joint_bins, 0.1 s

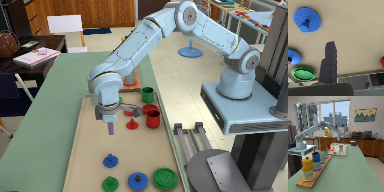R joints -19 53 16 69 -35 71 18, 633 287 918, 0 -1 -100, -1 -100 1, 72. Torso joints 518. Base. Camera 587 881 1428, -9 -84 -54, -99 11 0

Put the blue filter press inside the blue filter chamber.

121 136 127 115 127 134 129 255 128 128 128 128
